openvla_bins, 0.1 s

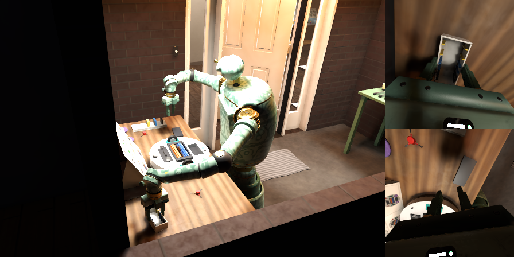R -145 -101 1906, -3 88 48, 67 -34 66, 36. L -167 390 1313, -2 88 48, 85 -23 47, 57. Base. Camera 1022, 3 -87 -49

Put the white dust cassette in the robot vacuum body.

128 128 128 128 128 128 83 128 123 125 128 128 128 109 128 128 128
